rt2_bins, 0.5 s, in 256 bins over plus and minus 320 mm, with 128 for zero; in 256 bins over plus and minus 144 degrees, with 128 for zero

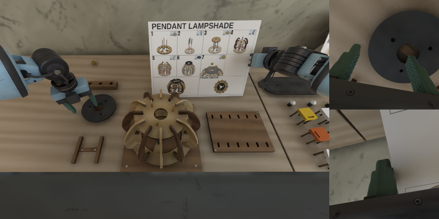R 696 -375 133, 82 2 -57, -2 100 1, 0. L 505 322 52, -1 0 -100, 43 -90 -1, 73. Base. Head 0 57. Camera 177 0 534, 54 0 -84, 0 -100 0

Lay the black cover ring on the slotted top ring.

0 128 144 128 128 128 128 254 128 128 128 128 128 128 85 128 128 128 128 128
